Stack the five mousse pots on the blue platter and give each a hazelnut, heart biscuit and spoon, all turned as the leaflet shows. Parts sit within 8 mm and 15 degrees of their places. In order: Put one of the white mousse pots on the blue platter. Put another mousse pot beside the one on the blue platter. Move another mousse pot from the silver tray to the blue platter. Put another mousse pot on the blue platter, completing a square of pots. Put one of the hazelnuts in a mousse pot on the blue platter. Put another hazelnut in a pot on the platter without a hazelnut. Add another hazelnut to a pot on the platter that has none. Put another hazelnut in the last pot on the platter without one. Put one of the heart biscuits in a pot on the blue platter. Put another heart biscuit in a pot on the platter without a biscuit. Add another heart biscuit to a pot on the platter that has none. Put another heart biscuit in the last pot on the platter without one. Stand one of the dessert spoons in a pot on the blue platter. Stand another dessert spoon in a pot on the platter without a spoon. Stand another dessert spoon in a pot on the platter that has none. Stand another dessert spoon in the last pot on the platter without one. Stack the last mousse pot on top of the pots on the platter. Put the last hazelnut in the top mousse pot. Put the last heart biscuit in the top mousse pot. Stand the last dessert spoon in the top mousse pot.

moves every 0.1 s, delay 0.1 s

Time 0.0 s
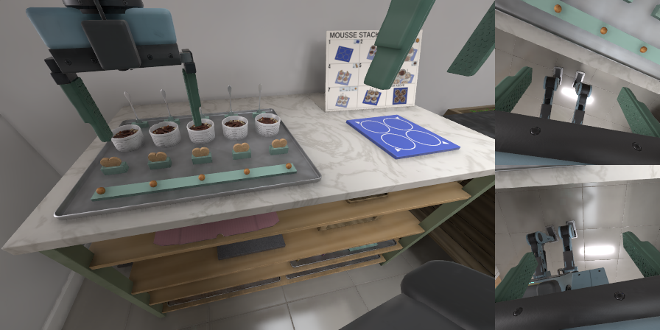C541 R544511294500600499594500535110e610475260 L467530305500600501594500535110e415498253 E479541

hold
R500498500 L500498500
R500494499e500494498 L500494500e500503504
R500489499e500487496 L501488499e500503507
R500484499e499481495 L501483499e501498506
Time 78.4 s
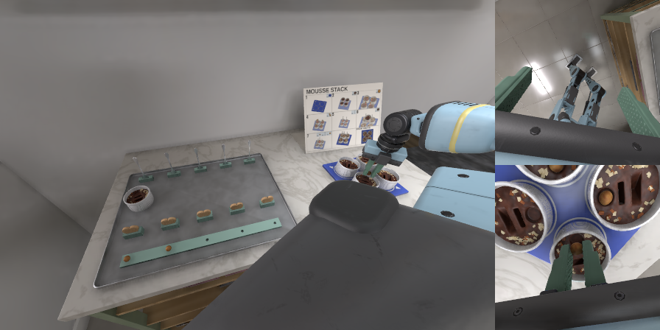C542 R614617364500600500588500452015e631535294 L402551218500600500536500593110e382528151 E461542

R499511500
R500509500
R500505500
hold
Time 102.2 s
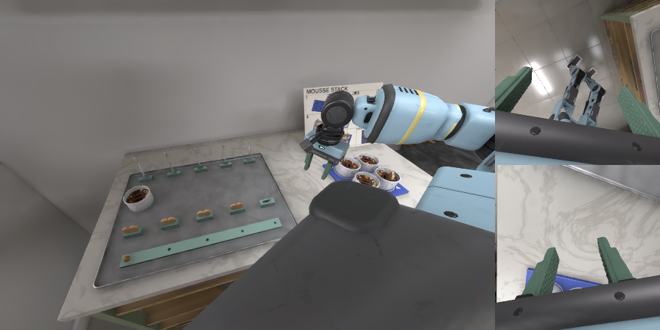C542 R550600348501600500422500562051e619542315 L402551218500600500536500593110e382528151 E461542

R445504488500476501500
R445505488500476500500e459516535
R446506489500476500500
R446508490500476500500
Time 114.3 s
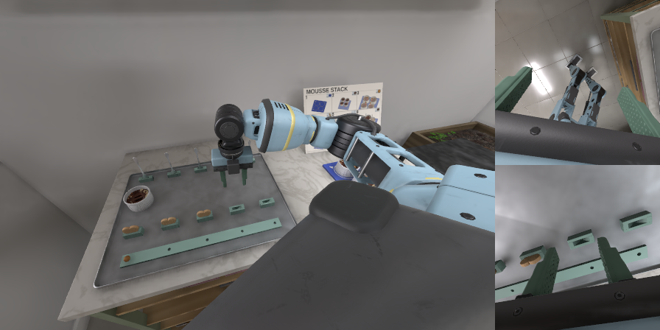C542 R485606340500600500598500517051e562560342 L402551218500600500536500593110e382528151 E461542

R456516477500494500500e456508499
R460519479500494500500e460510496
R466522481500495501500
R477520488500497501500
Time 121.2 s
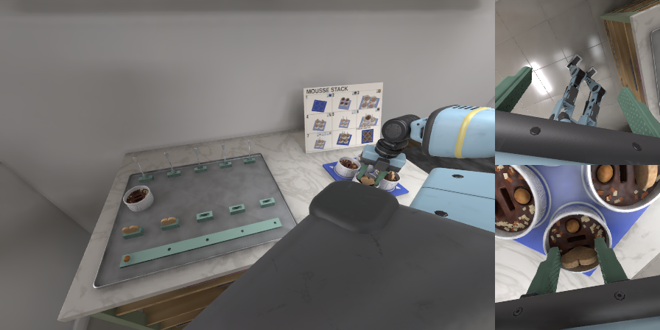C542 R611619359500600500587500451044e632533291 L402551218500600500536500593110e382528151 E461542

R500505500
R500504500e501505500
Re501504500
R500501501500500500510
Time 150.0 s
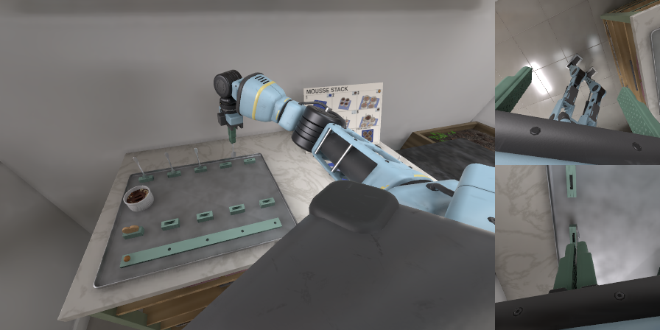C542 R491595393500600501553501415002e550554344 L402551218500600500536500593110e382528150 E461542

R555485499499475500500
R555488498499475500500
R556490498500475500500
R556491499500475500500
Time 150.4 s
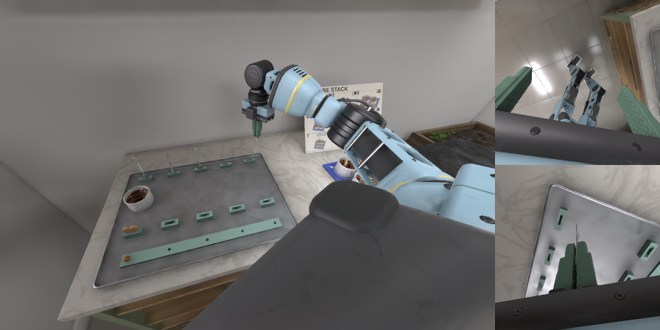C542 R515590392500600501581501441002e572553342 L402551218500600500536500593110e382528150 E461542

R557492499500475499500
R556493499500475499500
R556494499499475500500
R556495498499476500500
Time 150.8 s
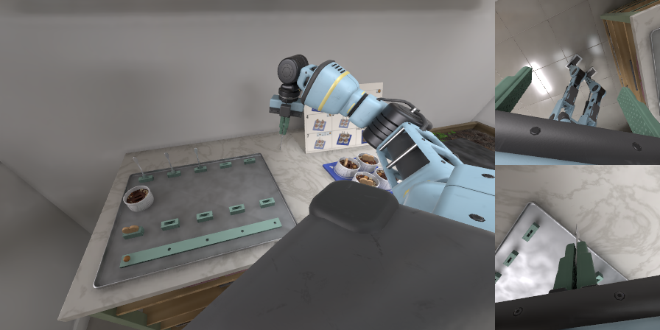C542 R540587392500600500597500476002e591550336 L402551218500600500536500593110e382528151 E461542

R556496498500476500500
R557496499500475500500
R557498499500475499500
R556498499500475499500
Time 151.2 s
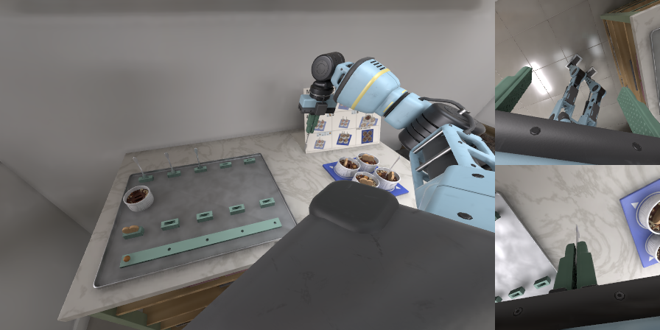C542 R565585391500600500599500512002e606547327 L402551218500600500536500593110e382528151 E461542

R556499498500475500500
R556501498500475500500
R557502498500475499500
R556503499500475499500
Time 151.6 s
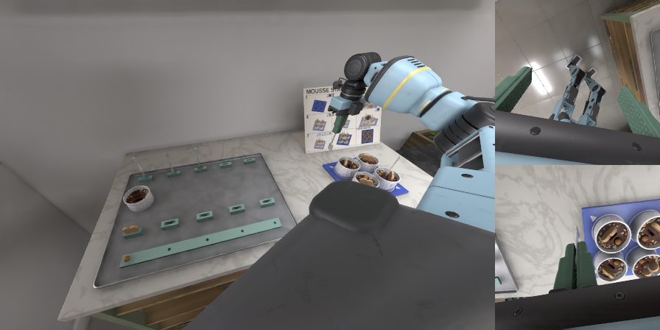C542 R589586391500600500588500548002e616543319 L402551218500600500536500593110e382528151 E461542

R556506499500475500500
R556509498500475500500
R555511498501475499500
R550516498501476499500
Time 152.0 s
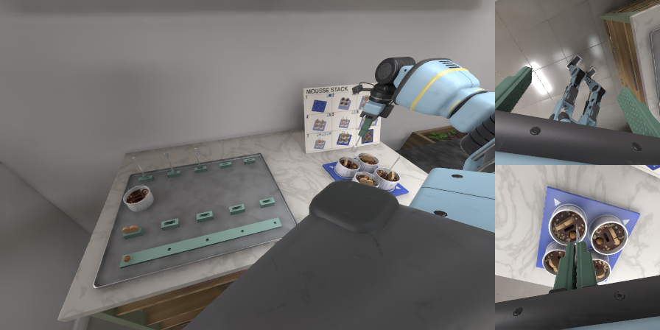C542 R614589390500600500564500577002e620540313 L402551218500600500536500593110e382528150 E461542

R543521499500479499500
R528521500500487500500
R514519500
R505511500
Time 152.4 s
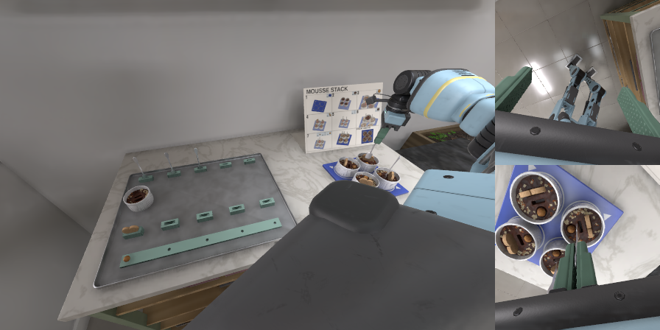C542 R627598390499600500547500588002e621540313 L402551218500600500536500593110e382528150 E461542

hold
R500500500
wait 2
R500501500
R500503501500500499500
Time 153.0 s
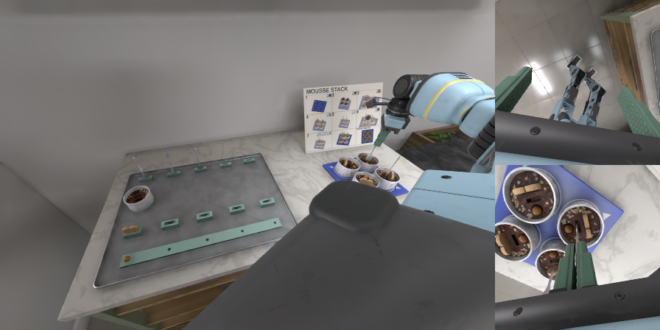C542 R627600390500600500547500588002e621540313 L402551218500600500536500593110e382528151 E461542

R500505501
R500507500
R501510500
R501512500
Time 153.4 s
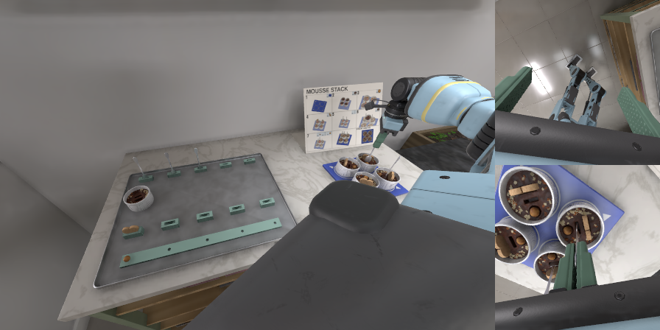C542 R627603390500600500547500588002e620541313 L402551218500600500536500593110e382528151 E461542

R500511500
R500508500
hold
hold
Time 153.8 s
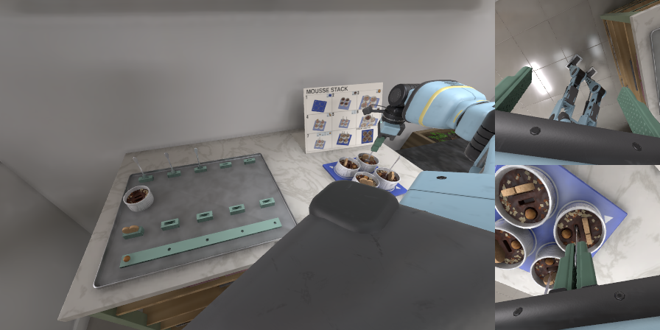C542 R628606390500600500547500588002e620541314 L402551218500600500536500593110e382528151 E461542

hold
R500500500500500500510
R500500500500500500506
hold
hold
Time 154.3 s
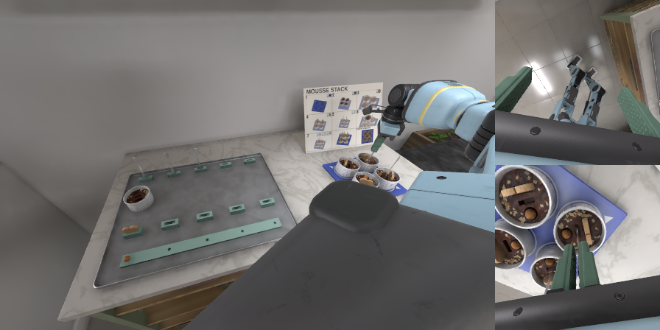C542 R627606390500600500547500588006e620541313 L402551218500600500536500593110e382528151 E461542

R500500500500500500534
hold
hold
hold
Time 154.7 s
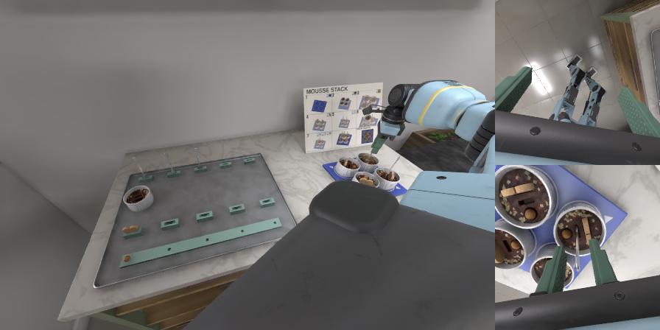C542 R628606390500600500547500588040e620541313 L402551218500600500536500593110e382528151 E461542

hold
hold
hold
hold
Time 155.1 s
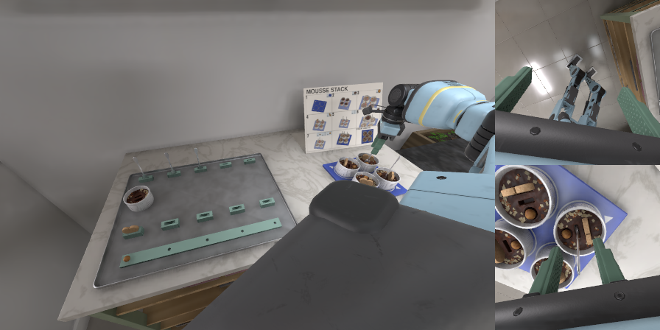C542 R628606390500600500547500588040e620541313 L402551218500600500536500593110e382528151 E461542

hold
hold
hold
R500488500
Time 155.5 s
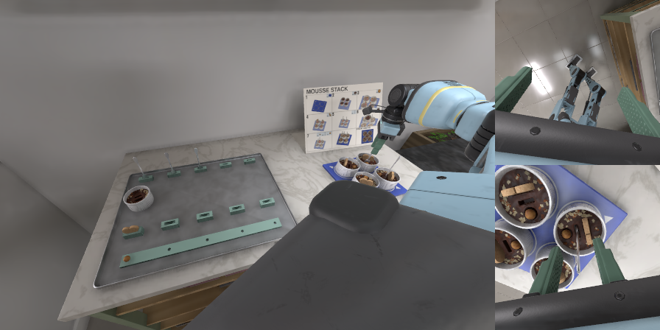C542 R627606390500600500547500588040e620541314 L402551218500600500536500593110e382528151 E461542

R498475500
R490472505500498500500
R478477510500495500500
R465483516500493500500
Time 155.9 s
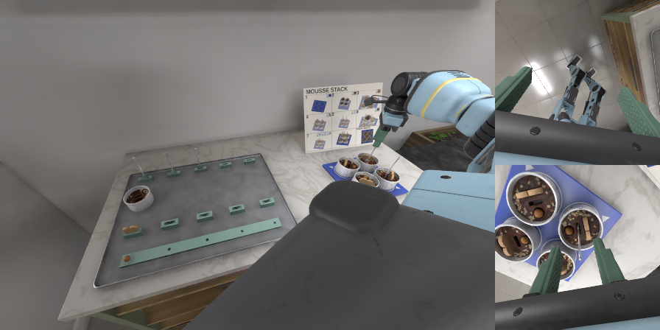C542 R623595392500600500544500590040e619541315 L402551218500600500536500593110e382528151 E461542

R457488520500493500500
R452491520500493501500
R451493518499493500500
R450495515499492500500
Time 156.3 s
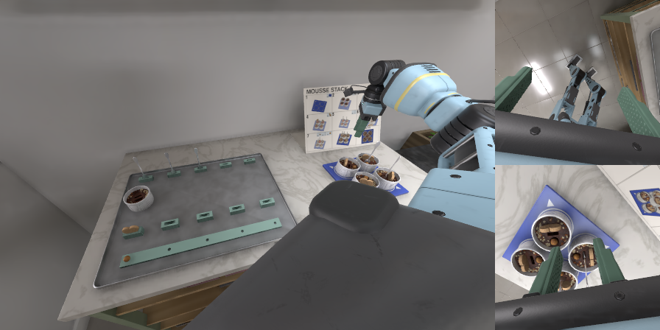C542 R603591400500600500534500594040e610546324 L402551218500600500536500593110e382528151 E461542

R449497513500492500500
R448498511500493500500
R448498509500493500500
R447499506500492500500e477503513
